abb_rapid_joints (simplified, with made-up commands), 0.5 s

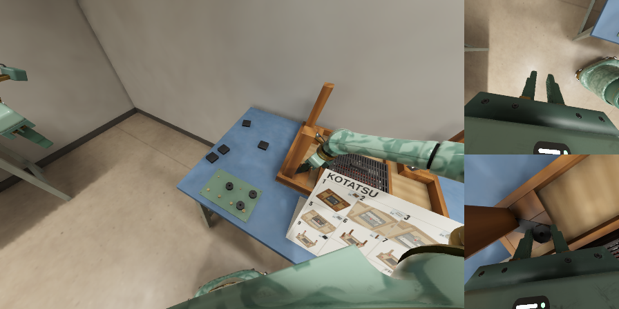R joints 56 73 -78 92 92 -56 11, 460 -448 72, 23 10 -97, 41 -91 1, 36. L joints 102 59 -82 90 120 -113 24, 556 382 358, 21 5 -98, -67 -72 -18, 21. Torso joints 309. Base. Head -15 50. Camera 152 -20 640, 62 -17 -77, -26 -97 0
T_ROB_R: MoveAbsJ [56.4,72.8,-78.0,91.5,91.9,-55.7,10.5], v10, fine, tool0;
T_ROB_R: g_MoveTo 36.3;
T_ROB_L: MoveAbsJ [102.1,59.2,-81.9,90.5,120.3,-112.8,23.7], v10, fine, tool0;
T_ROB_L: g_MoveTo 20.6;
Set_torso [309.0];
Set_base [0.0,0.0,0.0];
Set_head [-15.1,49.9];

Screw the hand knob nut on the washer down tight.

T_ROB_R: MoveAbsJ [59.2,66.9,-76.1,76.6,116.2,-71.5,-57.8], v150, fine, tool0;
T_ROB_R: g_MoveTo 45.4;
T_ROB_L: MoveAbsJ [102.0,59.2,-81.9,90.5,120.3,-112.8,23.6], v10, fine, tool0;
Set_base [-0.1,0.1,0.0];
